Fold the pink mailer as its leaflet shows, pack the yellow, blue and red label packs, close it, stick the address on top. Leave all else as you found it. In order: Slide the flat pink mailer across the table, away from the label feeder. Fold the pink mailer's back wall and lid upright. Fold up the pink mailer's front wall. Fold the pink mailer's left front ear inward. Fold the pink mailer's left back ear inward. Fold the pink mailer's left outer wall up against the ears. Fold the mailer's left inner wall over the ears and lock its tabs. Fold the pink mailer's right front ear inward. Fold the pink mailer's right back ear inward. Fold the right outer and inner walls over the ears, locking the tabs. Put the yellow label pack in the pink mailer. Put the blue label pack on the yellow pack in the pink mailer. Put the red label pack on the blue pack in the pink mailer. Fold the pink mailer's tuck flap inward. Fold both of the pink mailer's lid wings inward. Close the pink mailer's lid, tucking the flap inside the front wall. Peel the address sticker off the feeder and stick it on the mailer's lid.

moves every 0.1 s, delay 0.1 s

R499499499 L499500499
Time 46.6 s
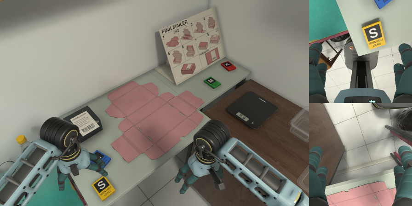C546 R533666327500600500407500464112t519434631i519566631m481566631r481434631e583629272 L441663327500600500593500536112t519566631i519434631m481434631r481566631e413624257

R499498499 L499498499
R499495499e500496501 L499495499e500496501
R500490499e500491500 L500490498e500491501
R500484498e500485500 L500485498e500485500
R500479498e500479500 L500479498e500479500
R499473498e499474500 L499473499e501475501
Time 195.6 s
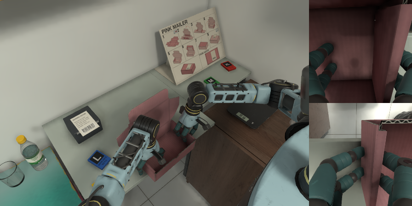C546 R529690386487598488428483433003t519500628i519520630m481520629r481500628e612639393 L491694356499600500424499436082t519549631i519451631m481451631r481549631e467631284

L502473498i500504502
L502453498
L502438499498499502500i500500501m500501500
L503440498500494497500i500497499m500504500e493476502
L504447499503488490500
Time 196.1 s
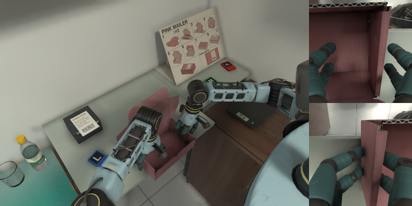C546 R529690387487598488427482434003t519501628i519520630m481520629r481500628e613638393 L491681356496600497424495435079t519549631i519454632m481447631r481549631e466625286

L506462500505480482500m500503500
L507474501507474476500m500502500
L509484501509469473500
L509488502510467471500
L510491502510467470500
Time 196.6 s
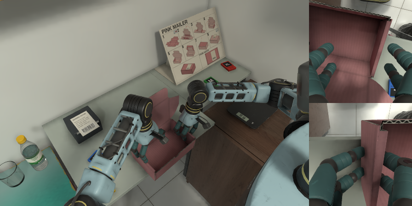C546 R529690387487598488427482434003t519501628i519520630m481520629r481500628e612638393 L494668357517598505443514419082t519549631i519451631m481450631r481549631e463625281

L512492503509467469500
L513494505508468469500
L515495507507468468500
L517497510505470466500e505527473
Rt499519488i500474489m500474487 L520499513503472464500
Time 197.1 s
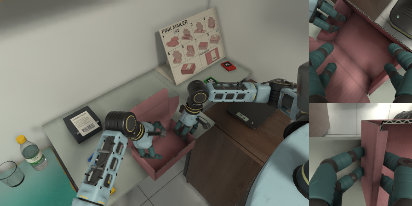C546 R529690386487598488427482434003t519501628i519520630m481520629r481500628e613638393 L500665360548581534499539408082t519549631i519451631m481451631r481549631e462637266

L523503517501474462500
L526505521500477460500
L529508524499479459500
L531509526498481458500
L532510527498481458500
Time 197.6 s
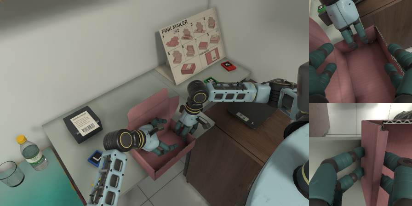C546 R529690386487598488427482433003t519501628i519520630m481520629r481500628e612638393 L508665367566554552542530414082t519549631i519451631m481451631r481549631e467647263

L531510526498482460500
L522508519498487471500
L513505510499492483500
hold
hold
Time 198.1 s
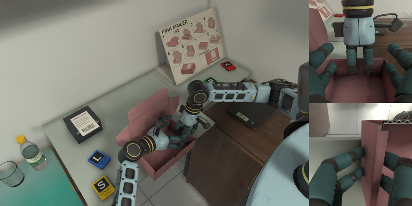C546 R529690386487598488427482433003t519501628i519520630m481520629r481500628e612638393 L518668377573523565566502425082t519549631i519451631m481451631r481549631e479658264

hold
hold
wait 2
L502499498
L503498497
Ri500474489m500473486
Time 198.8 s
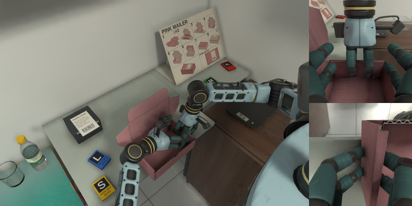C546 R529690386487598488427482434003t519501628i519520630m481520629r481500628e612638393 L519668377572521566567500426082t519549631i519451631m481451631r481549631e480659264

hold
hold
hold
L512507513502500498500
L521514526503501497500
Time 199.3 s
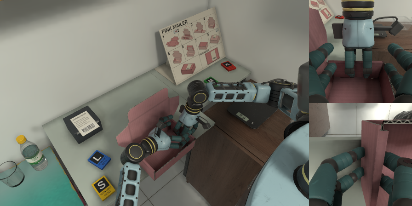C546 R529690386487598488427482434003t519501628i519520630m481520629r481500628e612638393 L519668377572521566567501426082t519549631i519451631m481451631r481549631e480659263

L522519526
L515521517
L507520507
L502517501
Rt500519487i500475490 L500512498500499500500
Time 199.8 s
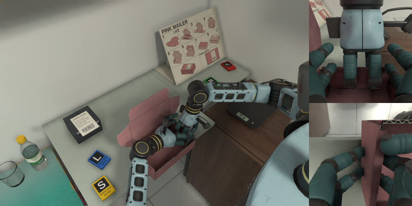C546 R529690387487598488427482434003t518501628i519520630m481520629r481500628e612638393 L525674384573517566567500425082t519549631i519451631m481451631r481550631e488661271

Lr500499500
hold
hold
hold
hold
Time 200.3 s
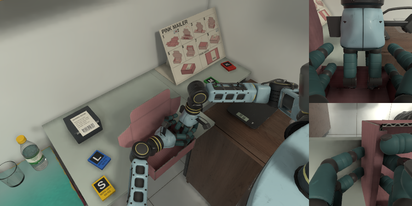C546 R529690387487598488427483434003t519501628i519520631m481520629r481500628e612638393 L525674384573516566567500426082t519549631i519451631m481451631r481550631e488662271

L499497498t500498500i500502500m500502500r500496501
L496485495499500502500t500493501i500510501m500510501r500489501e487494497
L485477483498501504500t500487500i500519500m500519500r500480500
R499497499 L473471469496501506500t500484499i500523498m500524498r500475498
R498498503i500474490m500472485r500525481 L461475454494501508500t500503499i500495499m500496499r500505499
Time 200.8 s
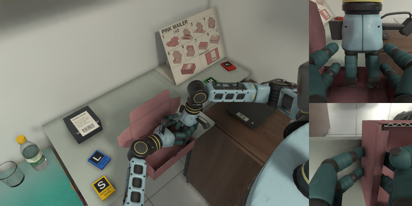C546 R529690387487598488427482433003t519501628i519521631m481520629r481501628e612639393 L523671382573519566567500426062t519540631i519462632m481462632r481538632e485661270

R497498509 L454480445493501511500t500509500r500513500
R493499521501501500500 L453486439492503515500r500516500
R491499531 L454491435492506519500r500507500
R489500538500502500500 L457496432491509524500e466465453
R489500540500502500500 L460501430491512528500e470462455
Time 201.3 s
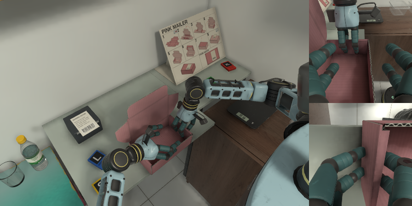C546 R526690393487598488427482434003t519502628i519521631m481520629r481501628e610638393 L506665360569538561565505424075t519546631i519455631m481455631r481546631e471653252

R490499534 L462503429491514531500
R493499526 L464505428491515533500
R496499516 L465505428492516534500
L465506428491516535500
L465506428491516535500
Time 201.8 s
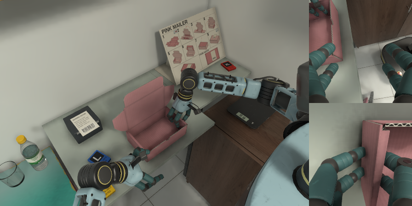C546 R523690405487598488426482435003t519502628i519521631m481520629r481501628e605638394 L492667333555570544546519413076t519546631i519454631m481454631r481546631e462638234

L467506431491515533500
L476504449493511524500
L487502469495507514500
hold
hold
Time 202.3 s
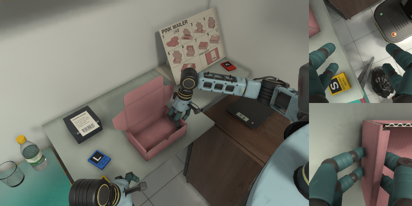C546 R523690405487598488426482435003t519502628i519521631m481520629r481501628e605637394 L482669312534589531525523406076t519546631i519454631m481454631r481546631e461625219

Rm500471484
L500500499
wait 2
R500499498
R500498498 L500500500
R500498497
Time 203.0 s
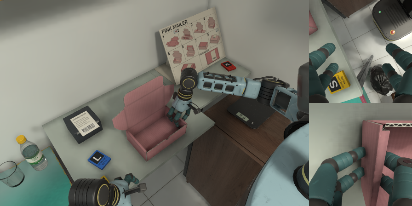C546 R523690405487598488426482435003t519502628i519521631m481520629r481501628e605638394 L481669312533590529524522405076t519546631i519454631m481454631r481546631e461625219

hold
hold
hold
Rt500513492i500481494m500479490r500518488 L482501513500511509500
Rt500504498i500494499m500493498r500506497 L464502526500523517500
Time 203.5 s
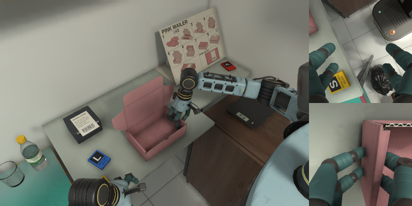C546 R522689404487598488426483435003t519502628i519521631m481520629r481501628e604638394 L481670312533590529523522405076t519546631i519454631m481454631r481546631e461625219

R501499500t500499500i500501500m500501500r500499500 L451502536500533524500
R500495501t500497500i500503500m500503500r500497500 L448502539500537527500
R501477500t500493500i500505499m500505500r500493500 L449502538500538528500
R502457499500501500500t500476501i500518499m500520501r500473501 L451502536500538529500
R507445498499505500500t500464502i500528499m500532501r500462502 L454507533500538530500e495496540
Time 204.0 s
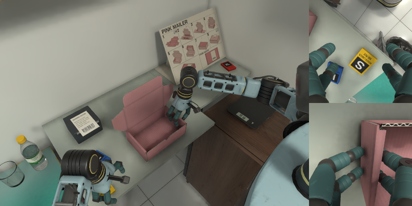C546 R522686405487598488426482435013t519496628i519525631m481525629r481496628e604637395 L462671325515597519475522406076t519546631i519454631m481454631r481546631e457630237

R514445499496511500500t500459503i500535500m500534502r500456502 L459515529500538529500e497496531
R527459499491521500500t500469501i500523500m500525500 L471531521500535527500e500501518
R540475498487531500500t500482500i500509500m500510500 L483542512500531524500
R549488498484538499500i500497499m500500499 L493536505500522517500
R555494497482542499500i500494500m500494500 L498522501
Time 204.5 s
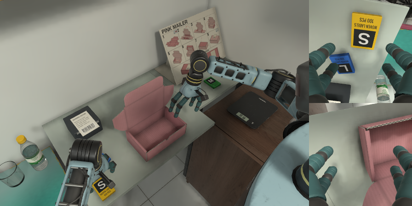C546 R530670404483597483413478455092t519450631i519557632m481560632r481450631e611632397 L448681334489598517430505428076t519546631i519454631m481454631r481546631e456630248

R556496497481543499500m500493500 L500509499501505505500
R556496497481544499500i500498500m500495500
R556496497481544499500 L500501499
R553496497482542499500
R539497497487531499500
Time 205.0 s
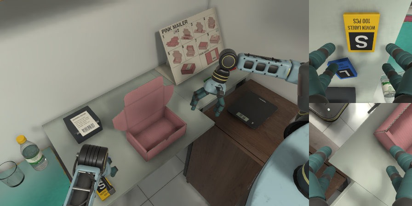C546 R551669404471592473405475516088t519448631i519552631m481552631r481448631e636619391 L448685334484597518425500434076t519546631i519454631m481454631r481546631e457632247

hold
R509498499
hold
hold
hold
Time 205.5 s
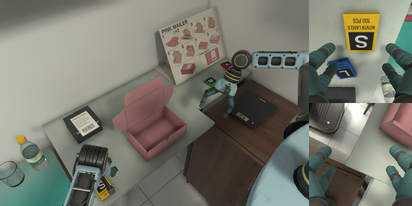C546 R559668404466590472410478538088t519448631i519552631m481552631r481448631e645603387 L448685334484597518425500434076t519546631i519454631m481454631r481546631e457632247

hold
hold
hold
R501500498
hold
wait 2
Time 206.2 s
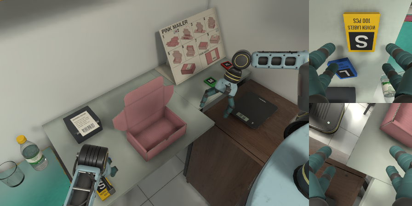C546 R559668403466590472410478538088t519448631i519552631m481552631r481448631e645602387 L448685334484597518425500434076t519546631i519454631m481454631r481546631e457632247

hold
L500508498t500494500i500506500m500506500r500494500
L500516498t500488500i500512500m500513500r500488500
L501523498t500488500i500512500r500488500
L501525498t500488500i500512500m500512500r500488500
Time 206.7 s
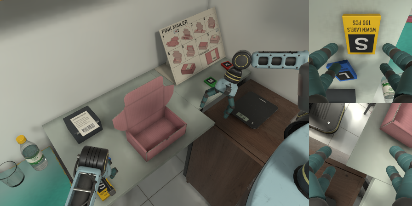C546 R559668403466590472410478538088t519448631i519552631m481552631r481448631e645602387 L448687334484597518425500434062t519538631i519460631m481461631r481539631e457632247

L501519498t500498500i500504500m500504500r500496500
Lt500494499i500510499m500509499r500491499
R500499499 Lt500494499m500508499r500492499
Lt500491498i500512498m500510498r500490498
Lt500490499i500514498m500508499r500492499
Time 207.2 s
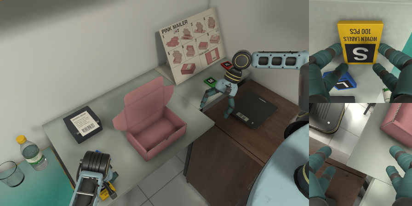C546 R559668403466590472410478538088t519448631i519552631m481552631r481448631e645602387 L448693334484597518425500434051t519533631i519466631m481473630r481528631e458634247

Lt500489498i500517497m500507499r500493499
Lt500488498i500518497
Lt500489499
L500499499t500489498i500516497
L500483499
L501463500
L504444504
L511436510
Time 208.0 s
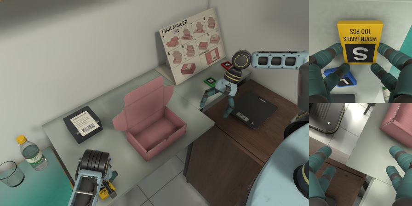C546 R559668404466590472410478538088t519448631i519552631m481552631r481448631e645603387 L448689334484597518425500434049t519532631i519467631m481474630r481525630e457633247

L525448525
L539465541500501500500
L549481553
L554490559
L556493561500501500500t500490499i500515498r500496499
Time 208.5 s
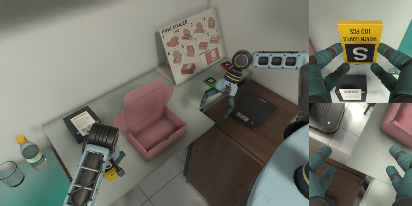C546 R559668403466590472410478538088t519448631i519552631m481552631r481448631e645602387 L458672345484597518425500434049t519532631i519467631m481474630r481525630e457630259

L557494560e528495568
L557494560e534491567
L557495560501502500500
L557496561
L556500559t500491498m500505499r500497499
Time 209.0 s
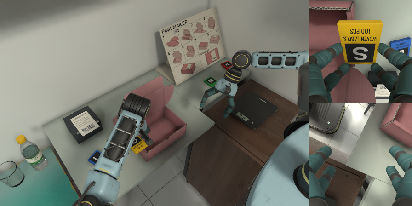C546 R559668404466590472410478537088t519448631i519552631m481552631r481448631e645602387 L478670369485597517424500435050t519532631i519467631m481474630r481525630e468628286

L549515552i500514497
L540534541
L526550526i500515497
L513557512
L505552504t500489498i500517497m500507498r500495499
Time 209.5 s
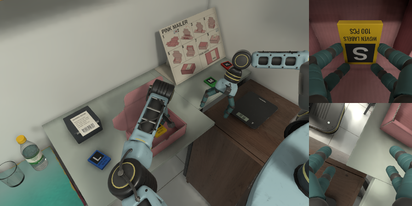C546 R559668404466590472410478538088t519448631i519552631m481552631r481448631e645602387 L496677389485597517424500435050t519532631i519467631m481474630r481525630e487627304

L501541499
L500526498
hold
hold
hold
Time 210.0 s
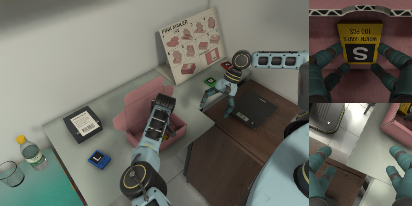C546 R559668404466590472410478537088t519448631i519552631m481552631r481448631e645602387 L498692390485597519423500436049t519532631i519467631m481475630r481526630e492632305

hold
L500499499
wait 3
L500500498t500491499i500514498m500506499
Lt500496500i500506500m500502500r500498500
L499501498t500501500i500499500m500499500r500501500
Lt500503500i500497500m500497500r500503500
